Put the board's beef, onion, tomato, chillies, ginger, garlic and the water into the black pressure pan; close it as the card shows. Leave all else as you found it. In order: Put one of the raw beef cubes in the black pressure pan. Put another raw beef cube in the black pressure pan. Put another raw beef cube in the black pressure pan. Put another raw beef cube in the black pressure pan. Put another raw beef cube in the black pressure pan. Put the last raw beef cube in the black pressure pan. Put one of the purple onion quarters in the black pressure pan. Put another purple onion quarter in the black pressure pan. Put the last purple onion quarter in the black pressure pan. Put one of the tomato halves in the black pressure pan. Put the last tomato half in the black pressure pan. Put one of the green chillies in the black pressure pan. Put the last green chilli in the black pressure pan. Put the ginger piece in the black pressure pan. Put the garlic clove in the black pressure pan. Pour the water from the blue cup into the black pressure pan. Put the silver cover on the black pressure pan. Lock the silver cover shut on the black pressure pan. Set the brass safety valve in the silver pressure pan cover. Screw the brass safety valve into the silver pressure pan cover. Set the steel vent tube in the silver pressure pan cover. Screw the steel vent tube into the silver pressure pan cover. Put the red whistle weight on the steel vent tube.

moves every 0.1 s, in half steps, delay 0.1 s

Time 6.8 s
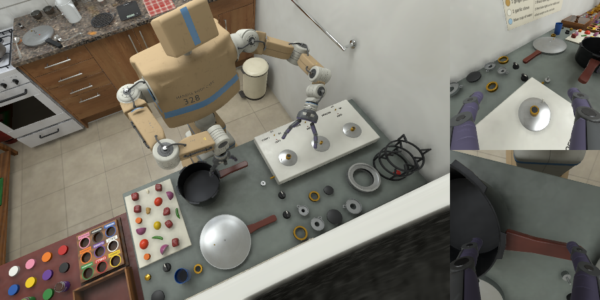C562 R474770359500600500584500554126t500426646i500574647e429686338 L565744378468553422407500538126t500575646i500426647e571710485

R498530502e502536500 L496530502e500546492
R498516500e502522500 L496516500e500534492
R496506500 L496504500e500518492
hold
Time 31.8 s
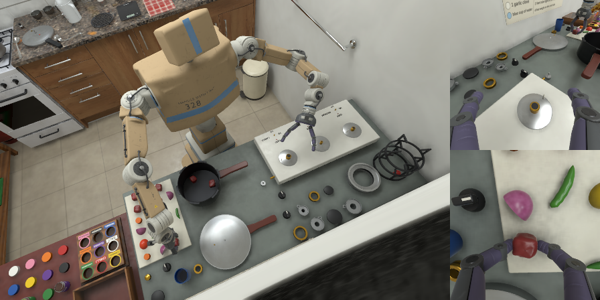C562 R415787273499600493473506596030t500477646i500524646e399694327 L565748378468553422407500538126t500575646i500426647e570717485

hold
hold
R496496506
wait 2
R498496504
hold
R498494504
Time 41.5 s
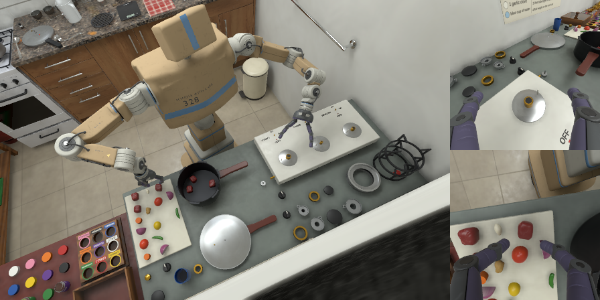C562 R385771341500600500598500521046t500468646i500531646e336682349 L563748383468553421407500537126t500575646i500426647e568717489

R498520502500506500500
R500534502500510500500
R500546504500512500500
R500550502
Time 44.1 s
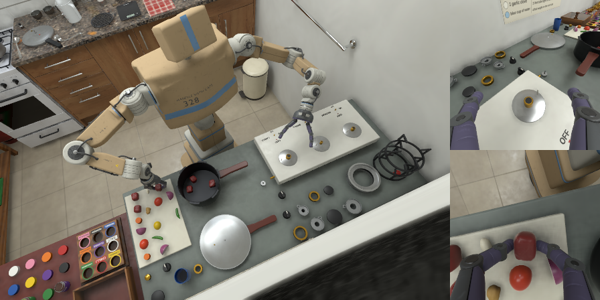C562 R385785342500600500599500513029t500477645i500522646e339687346 L563748383468553421407500537126t500575646i500426647e568718489

R514420502500504500500
R534412502500508500500
R558418502500512500500e552456462 Le500500498
R580434508502516502500e582440446
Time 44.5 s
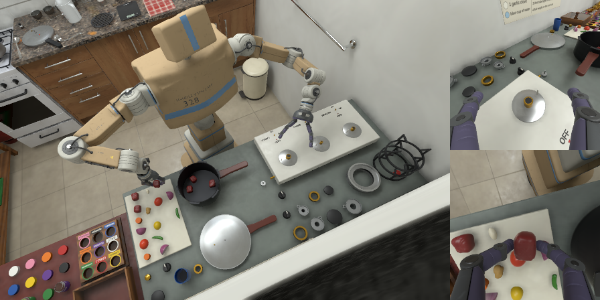C562 R390769342501600500600499509029t500477645i500522646e343681344 L563748383468553421407500537126t500575646i500426647e568718489

R594452514500520502500e606436444
R600472524500520500500e616450452
R602488532500520500500
R602496538502520498500
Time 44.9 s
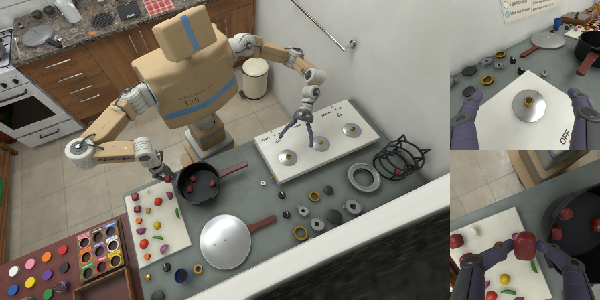C562 R411761345499600500600501495029t500477645i500522646e368670333 L563748383468553421407500537126t500575646i500426647e568717489

R602498536502518498500
R602498536500518498500
R600502536500518498500e616496504
R586522530500516498500
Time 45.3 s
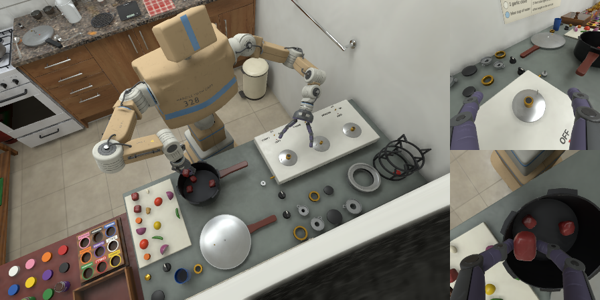C562 R433761353499600500598501481029t500477645i500522646e394669332 L563748383468553421407500537126t500575646i500426647e568717489

R572548524500514498500
R540576514
R512594506
R496586500
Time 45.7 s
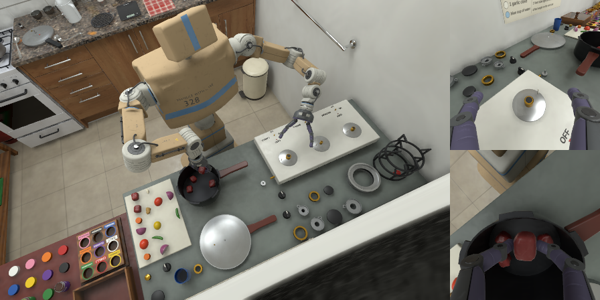C562 R447774357499600500596501473029t500477645i500522646e408680333 L563749383468553421407500537126t500575646i500426647e568717489

R494570498
R494546500
R496530500
R496514500
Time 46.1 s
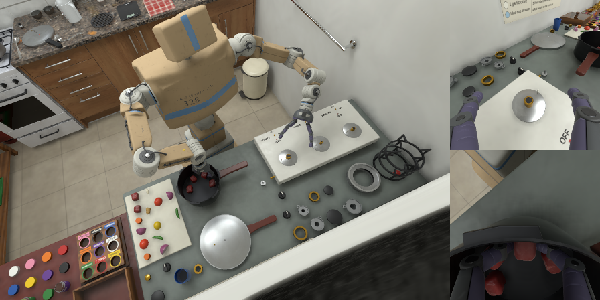C562 R446787357500600500596501473029t500477645i500522646e409689333 L563748383468553421407500537126t500575646i500426647e568717490

hold
hold
hold
hold
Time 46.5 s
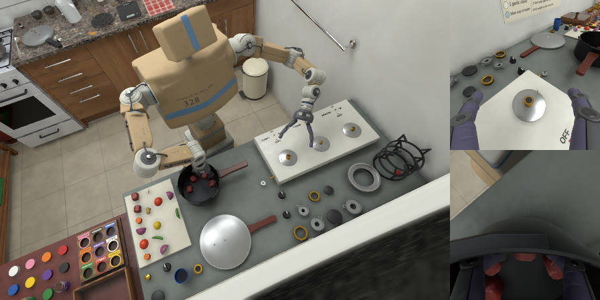C562 R446789357500600500596500474029t500477645i500523646e408690333 L563748383468553421407500537126t500575646i500426647e568717490

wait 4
Rt500504499i500494498
Rt500501500i500499500
Rt500498500i500502500
R498498500t500496500i500504500
Rt500496500i500504500
Rt500497500
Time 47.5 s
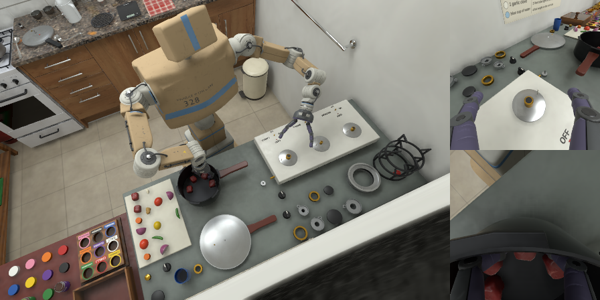C562 R446789357500600500596500474037t500473646i500526646e408690333 L563748383468553421407500537126t500575646i500426647e568717490

Rt500498500i500503500
hold
R496490500t500499500
R496478500
R498456500500502500500
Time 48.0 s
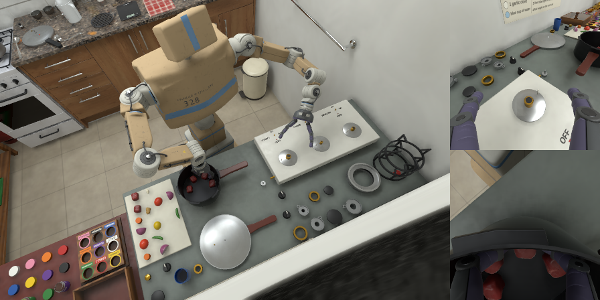C562 R446787357500600500596500474042t500471646i500529646e408688333 L563748383468553421407500537126t500575646i500426647e568717490

R498430500t500499500
R494408500500500500500t500496500i500504500
R486400496500498500500e474426498
R462418486500494500500e458420502
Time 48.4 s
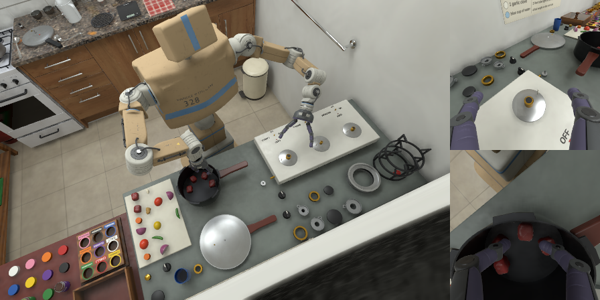C562 R445769356500600500596500473047t500468646i500531646e404675332 L563748383468553421407500537126t500575646i500426647e568717490

R430452474500488502500e426448494
R406478464502484502500e398480492
R396494460502482500500e386496498
R398498460500482500500e386504506
